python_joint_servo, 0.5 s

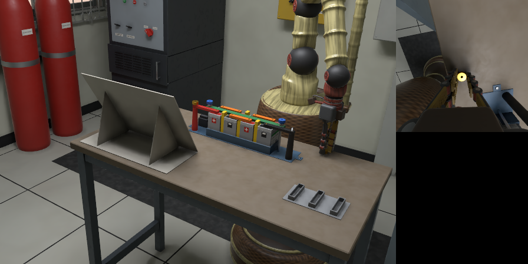R joints -32 -7 41 116 -1 30 -43, 364 200 25, 0 0 -100, 97 -24 0, 22. Torso joints 186. Base. Camera 1799 413 713, -80 -42 -42, -47 88 2
arm.servo_j([-0.566, -0.127, 0.715, 2.025, -0.021, 0.515, -0.747])
arm.gripper.move(0.022)
torso.move(0.186)
base.move(0.000, 0.000, 0.000)

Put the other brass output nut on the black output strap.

arm.servo_j([-0.564, -0.169, 0.679, 2.040, -0.038, 0.574, -0.758])
arm.gripper.move(0.010)
